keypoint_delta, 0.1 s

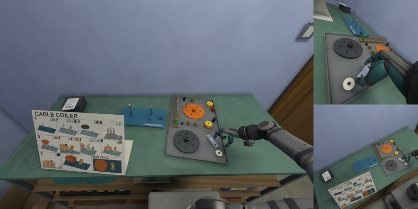R 329 601 369, -30 94 -17, -50 0 87, 31, tips 13 10 104, 13 69 105, 5 37 63. Base. Camera 676, 0 67 74, 100 0 0

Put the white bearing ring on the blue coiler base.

R521517477504499494497499501t500500500i500500500m500501500 B500500500
